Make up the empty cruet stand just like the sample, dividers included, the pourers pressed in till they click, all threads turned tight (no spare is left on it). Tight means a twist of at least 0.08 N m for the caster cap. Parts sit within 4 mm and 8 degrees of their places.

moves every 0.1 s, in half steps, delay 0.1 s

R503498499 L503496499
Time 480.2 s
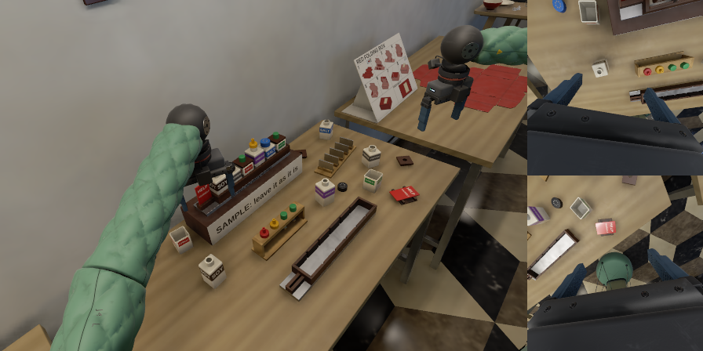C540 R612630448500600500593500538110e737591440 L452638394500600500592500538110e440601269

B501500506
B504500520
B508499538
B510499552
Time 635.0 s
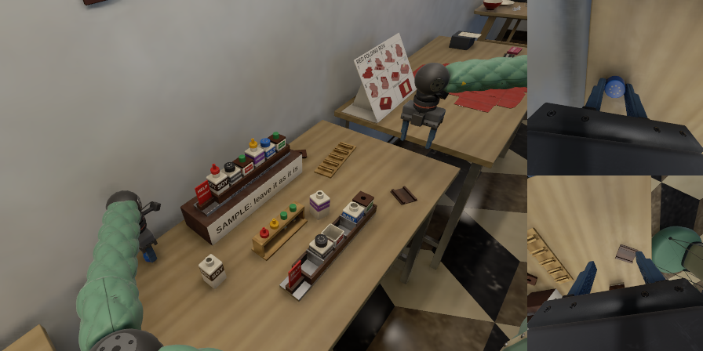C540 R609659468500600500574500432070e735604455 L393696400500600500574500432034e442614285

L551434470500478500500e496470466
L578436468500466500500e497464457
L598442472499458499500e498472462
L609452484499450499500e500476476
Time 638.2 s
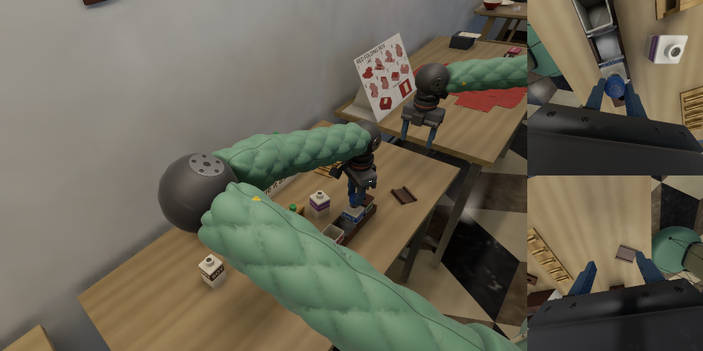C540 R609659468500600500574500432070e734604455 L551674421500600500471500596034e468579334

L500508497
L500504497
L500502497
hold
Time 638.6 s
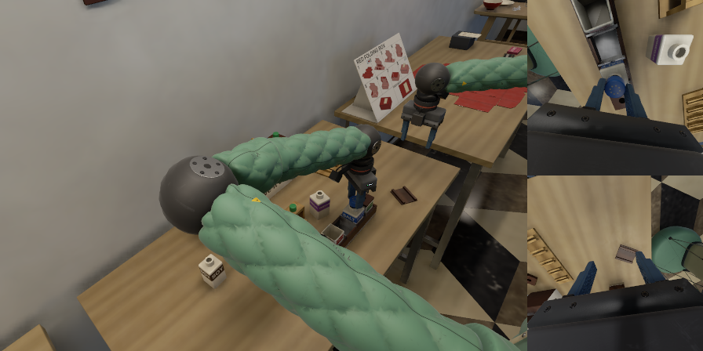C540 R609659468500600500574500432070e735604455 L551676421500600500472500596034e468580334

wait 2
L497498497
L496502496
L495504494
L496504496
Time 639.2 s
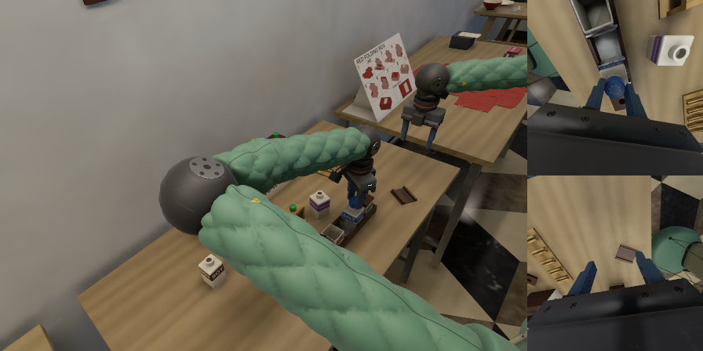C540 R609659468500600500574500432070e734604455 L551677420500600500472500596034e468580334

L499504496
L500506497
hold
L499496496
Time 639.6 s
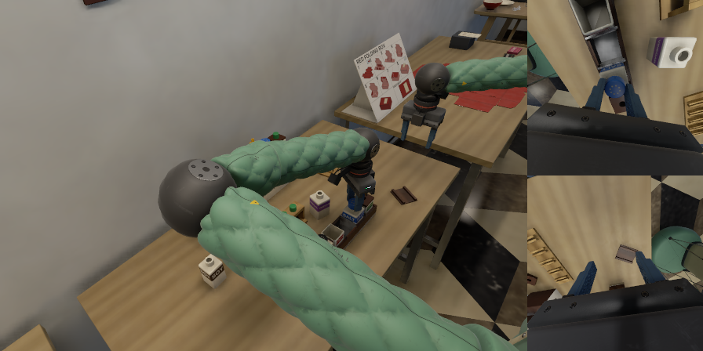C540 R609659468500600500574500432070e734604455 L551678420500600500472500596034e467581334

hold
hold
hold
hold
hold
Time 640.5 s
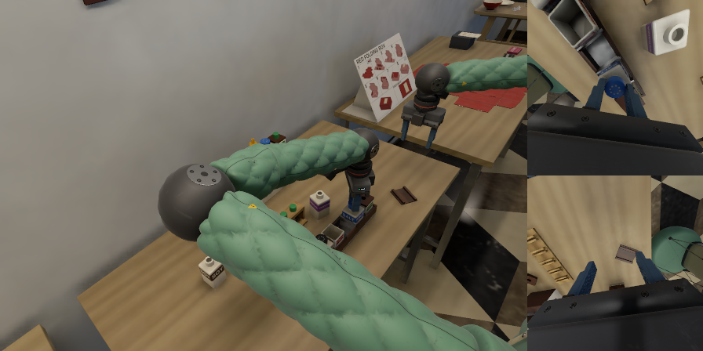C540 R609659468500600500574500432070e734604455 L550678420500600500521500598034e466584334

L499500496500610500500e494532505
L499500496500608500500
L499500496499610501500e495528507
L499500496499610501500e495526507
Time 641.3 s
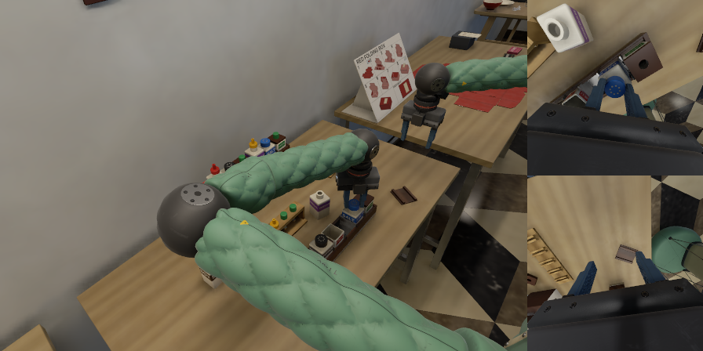C540 R609659468500600500574500432070e734604455 L550678420500600500597500477034e463593333

L499500499500608500500
L499500499500610500500e498524507
L497500497500608500500
L499500496500610500500e500520506
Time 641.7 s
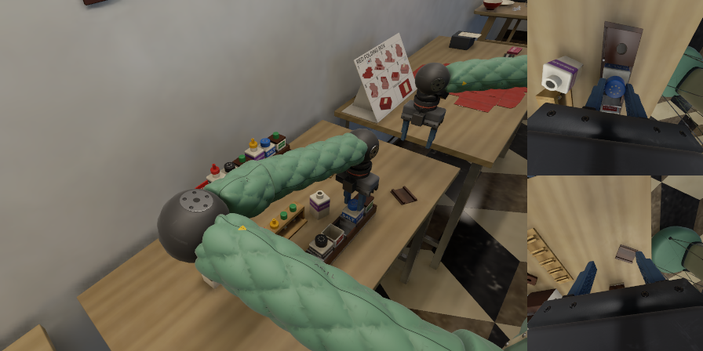C540 R609659468500600500574500432070e734604455 L550679420500600500552500415034e462596333

L499500496500610500500
L500500497499610501500e504516510
L500500497499610501500
L499500496500610500500e501518507
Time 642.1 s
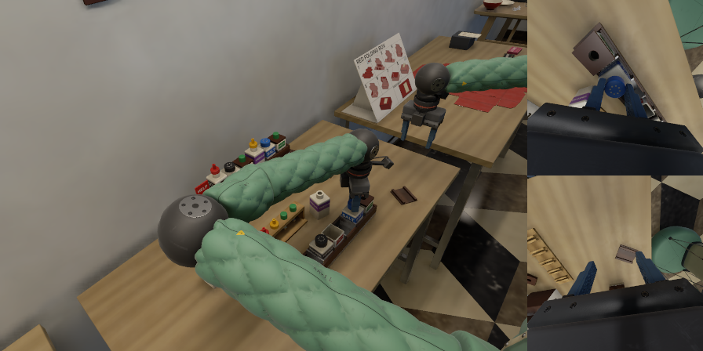C540 R609659468500600500574500432070e734605455 L550679420500600500474500403034e462598333

L499500496500608500500
L499500496500610500500e500520506
L499500496499610501500
L497498497499608501500e504512507
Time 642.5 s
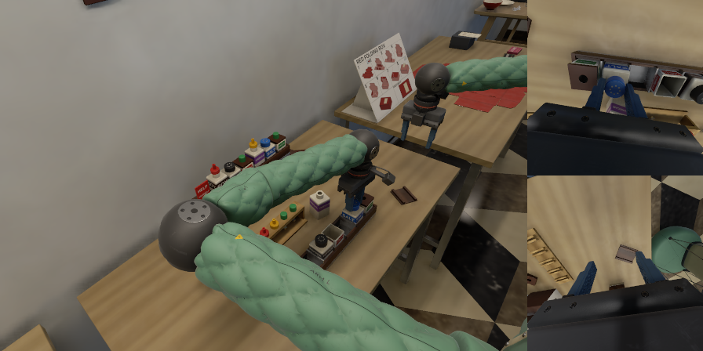C540 R609659468500600500574500432070e734604455 L550679420500600500413500450034e461601333

L497498497499610501500
L499498499500610500500e504512507
L500498497500610500500
L500498497501602501500
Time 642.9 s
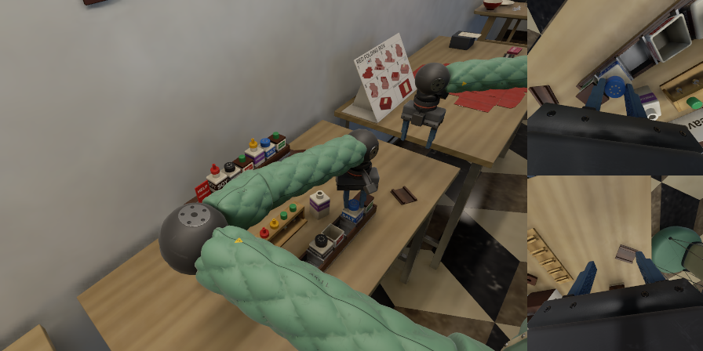C540 R609659468500600500574500432070e734605455 L550679420500600500404500527034e461603333

L500498497501564501500
L500498497500524500500
hold
hold
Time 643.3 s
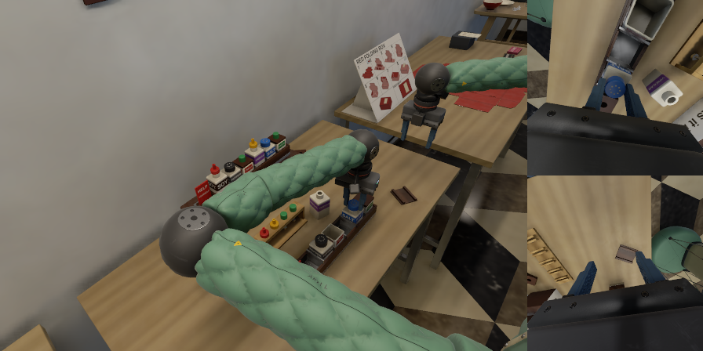C540 R609659468500600500574500432070e734605455 L550679420500600500415500553034e461604333

hold
hold
hold
L501500499
Le506498510
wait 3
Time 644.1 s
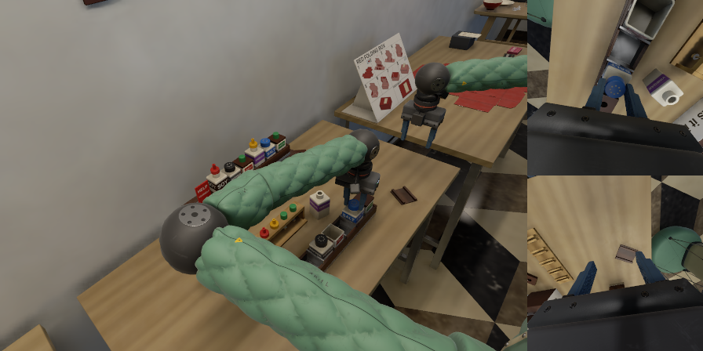C540 R609659468500600500574500432070e734604455 L550679420500600500415500553034e461603333

L500498497
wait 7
L500498497500500500510
L500498497500500500506
hold
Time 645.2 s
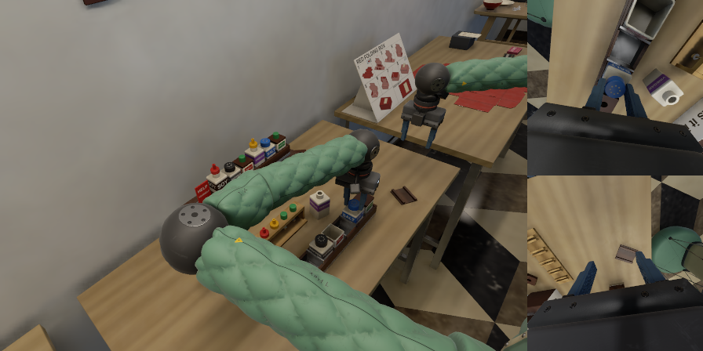C540 R609659468500600500574500432070e735605455 L551679420500600500415500553044e461603333

hold
L500496497500490500500
L499496499500452500500
L497498497500412500500e504498504
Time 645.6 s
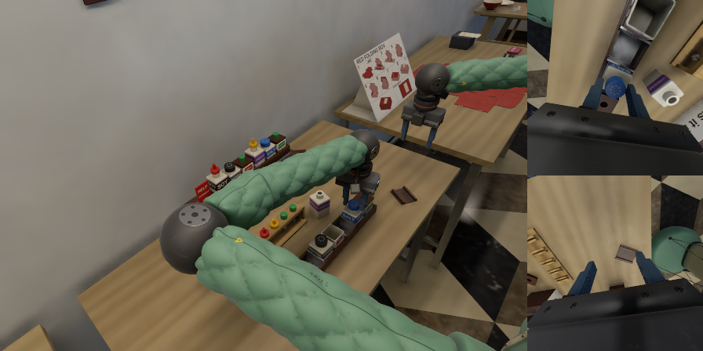C540 R609659468500600500574500432070e735604455 L551679420500600500412500548040e461603333

L497500497500392500500
L500498497501390501500
L500498497501388501500e504496507
L500498497500390500500
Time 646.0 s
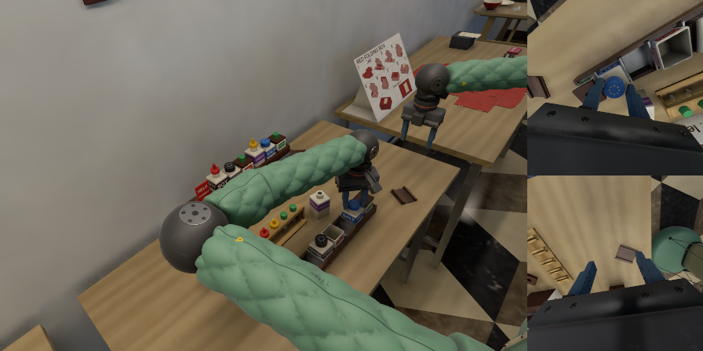C540 R609659468500600500574500432070e734605455 L550679420500600500404500473040e462601333

L500496497500390500500e504496507
L500498497500390500500e507492507
L500496497500388500500
L500498497500388500500
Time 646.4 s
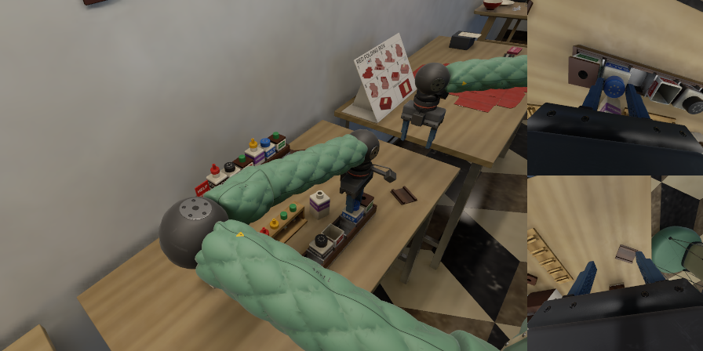C540 R609660468500600500574500432070e734605455 L550679420500600500452500412040e462598333

L499496499500390500500e507492507
L499498499501388501500
L500496497501390501500
L502496496500388500500e502498506
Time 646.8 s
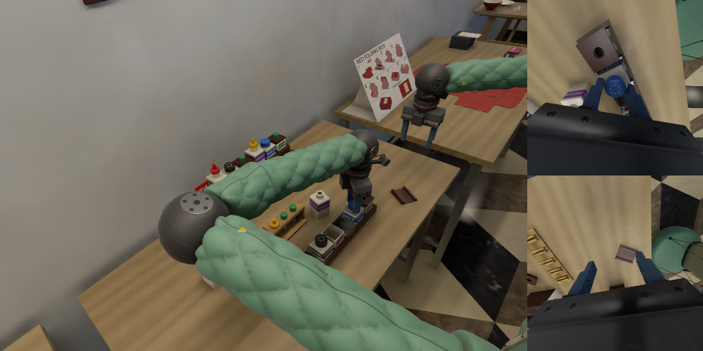C540 R609659468500600500574500432070e734605455 L550679420499600500530500405040e463596334

L500496497501388499500e507492507
L499498499500390500500
L500498497500390500500e508494509
L501496499500388500500
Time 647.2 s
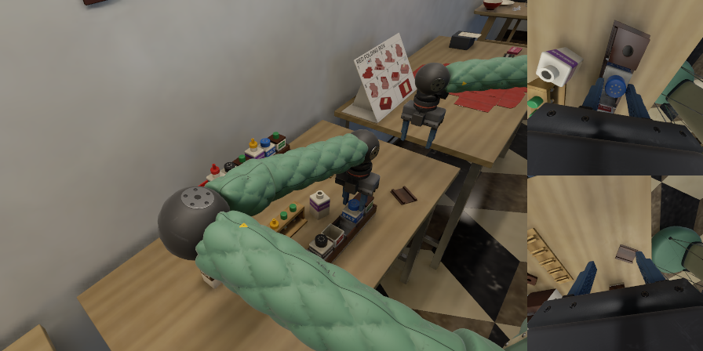C540 R609659468500600500574500432070e735605455 L550679420500600500590500457040e464593334

L500496497500390500500e507490507
L500498497500390500500
L500498497500388500500e511484509
L500498497500390500500
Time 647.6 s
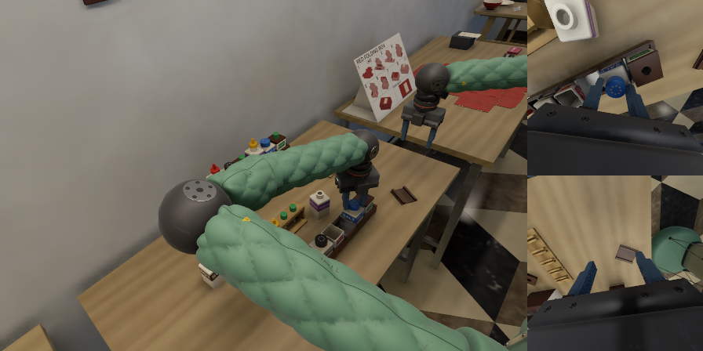C540 R609659468500600500574500432070e734604455 L550679420500600499593500535040e465589334

L499496499501390501500
L499496499501388501500e507492507
L500496497501386499500e509486508
L500498497501386499500
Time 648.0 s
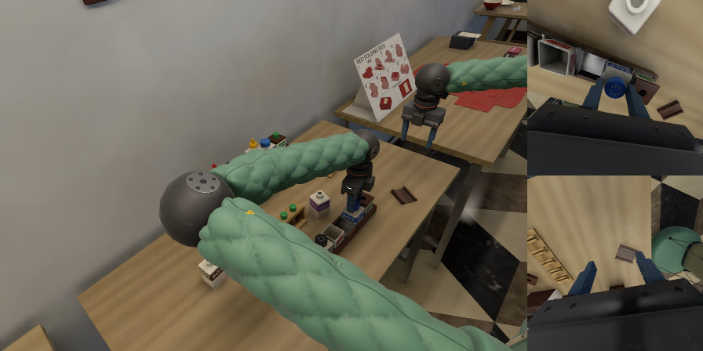C540 R609659468500600500574500432070e734604455 L550679420500600500540501592040e466585334

L499498496500388500500e511486509
L500496497500400500500
L500496497500438500500
L500498497500478500500
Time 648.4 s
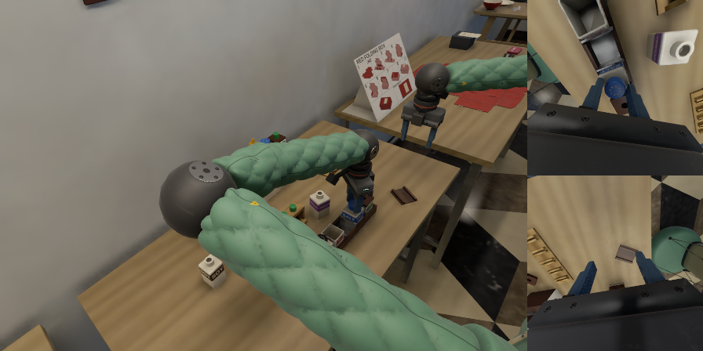C540 R609659468500600500574500432070e734604455 L550679420500600500467500594040e468581335

hold
L500498497501500501491
L500498497
hold
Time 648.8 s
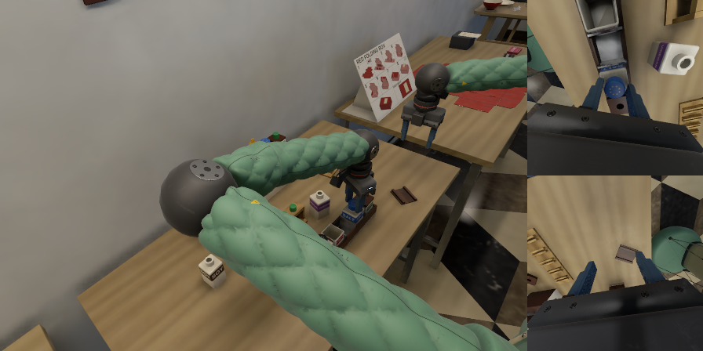C540 R609659468500600500574500432070e734604455 L550679420500600500463500593037e468581335

hold
hold
L500496497500500500496
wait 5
L497496497
hold
hold
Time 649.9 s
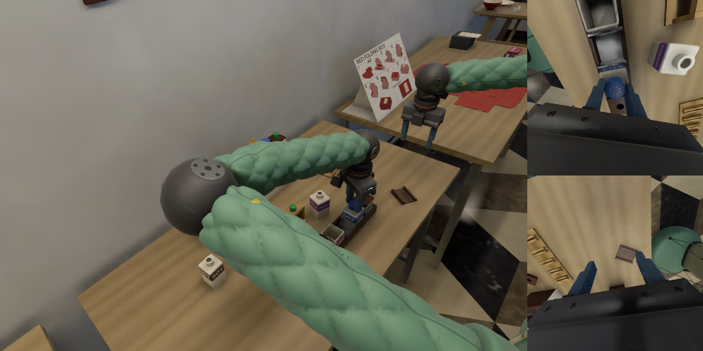C540 R609659468500600500574500432070e734604455 L550679420499600500463500593034e468581335

L500496497501508499500
L500496497501546499500e500516506
L500498497500586500500
L500498497500606500500e495530507
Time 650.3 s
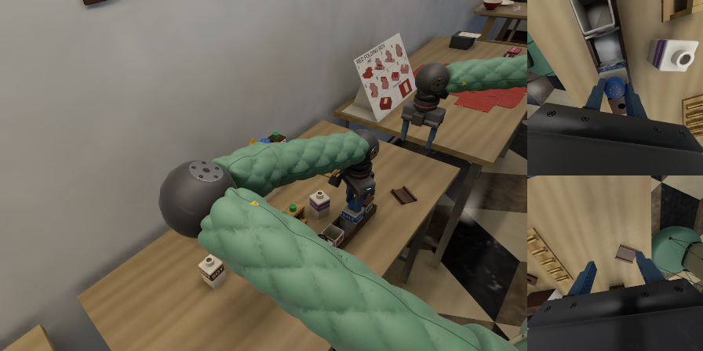C540 R609659468500600500574500432070e734605455 L550679420500600500494500600034e467583334

L500498497500610500500
L499496499500610500500e495528507
L499496496499610501500
L500496497499612501500e497526508
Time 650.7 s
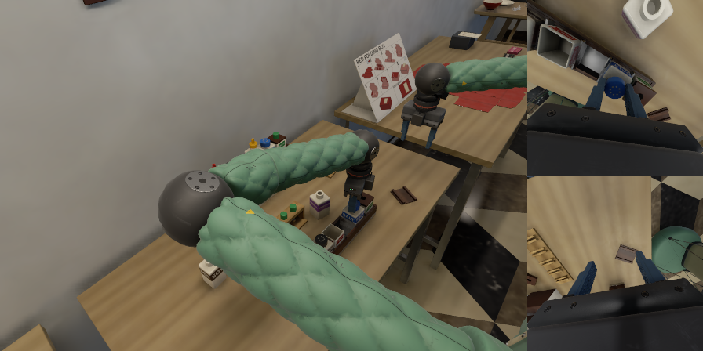C540 R609659468500600500574500432070e734604455 L550679420500600500559500581034e465587334

L500498497500614500500
L499498499500612500500e497524505
L499498496500612500500
L500496497500612500500e502518509
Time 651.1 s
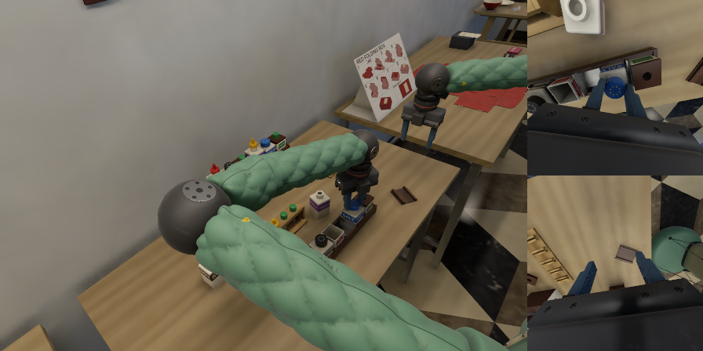C540 R609659468500600500574500432070e734604455 L550679420500600500599500512034e464592334

L500498497499612501500
L500498497500612503500
L500498497500610500500e497524505
L499498496500612500500
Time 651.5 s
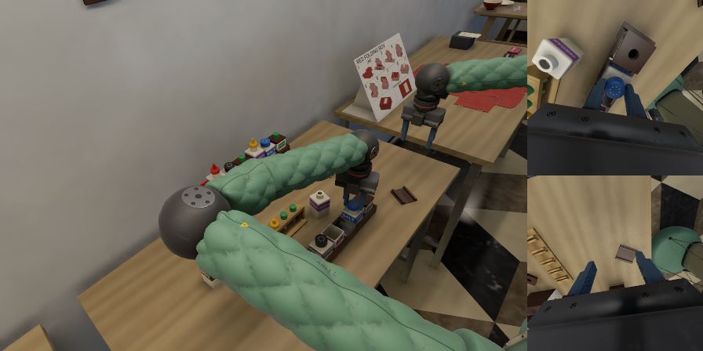C540 R609659468500600500574500432070e734604455 L550679420500600500577500436034e463595334

L499496496500610500500e500518506
L500498497500610500500
L500496497500612500500e500518506
L500498497500610500500
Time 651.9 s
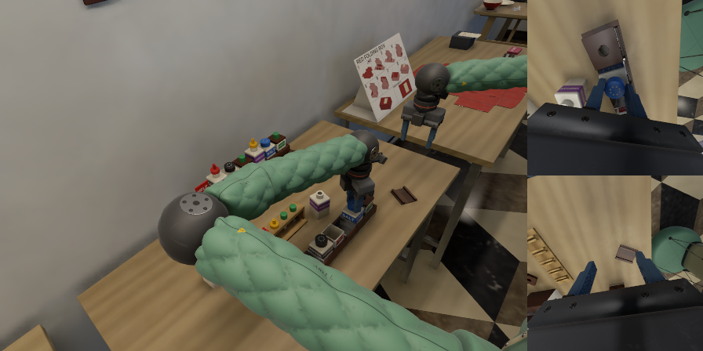C540 R609659468500600500574500432070e735604455 L550680420500600500506500400034e462598333

L499496499500610500500e501518507
L497498497500612500500
L497496497500610500500e502512506
L500498497500612500500
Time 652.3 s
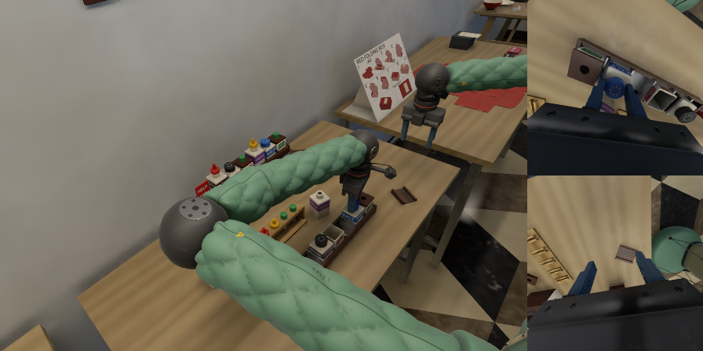C540 R609659468500600500574500432070e735604455 L550680420500600500425500434034e462600333

L500496497501610501500e504512507
L500498497501610501500
L500498497500612500500e500518506
L500498497500612500500
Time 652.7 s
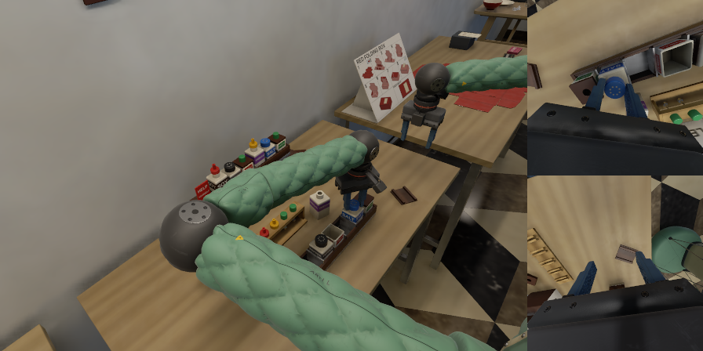C540 R609659468500600500574500432070e734605455 L550680420500600500400500498034e461603333

L499496496500602500500e502512506
L499498496500564500500
L499496499500526500500
hold
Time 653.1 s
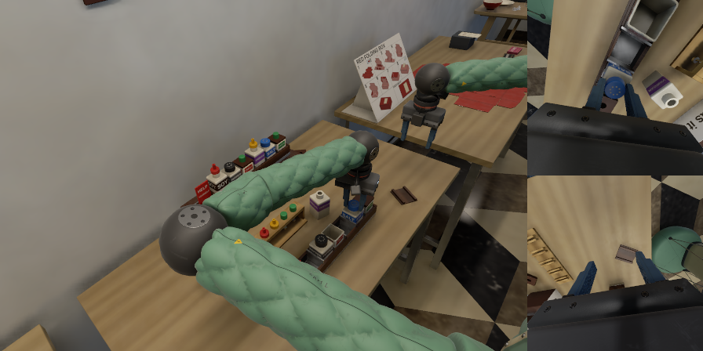C540 R609659468500600500574500432070e735605455 L550680420500600500416500554034e461604333

L500496497
L500496497500500500510
L500496497500500500506
hold
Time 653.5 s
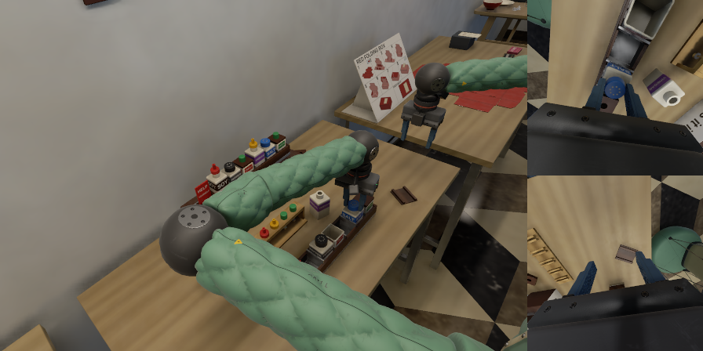C540 R609659468500600500574500432070e735605455 L550680420500600500416500555040e461603333

hold
L500498497500492500500
L500498497500454500500
L500498497500414500500e504500507
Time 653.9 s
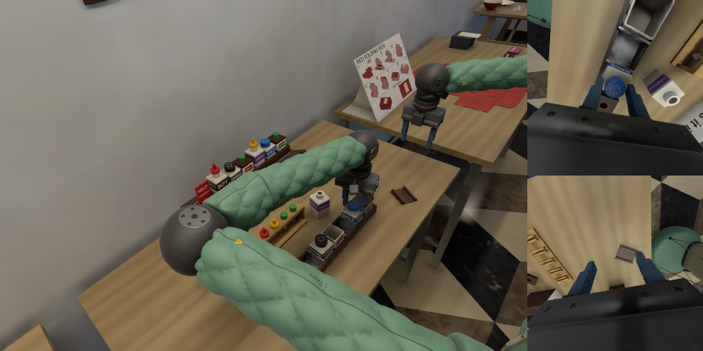C540 R609659468500600500574500432070e735605455 L550680420500600500413500550040e461604333

L500496497500392500500
L500496497501390501500e508490509
L500498497500388500500
L499496499500386500500e507494507
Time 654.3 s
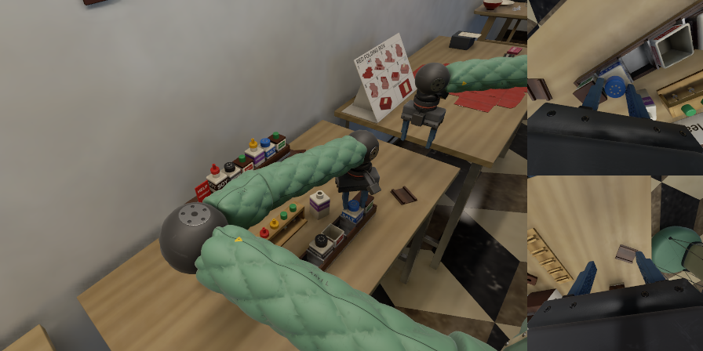C540 R609660468500600500574500432070e735605455 L550680420500600500406500466040e462601333

L499496499500388500500
L500498497500390500500e502498506
L500498497500392500500
L500496497501390501500e508492509
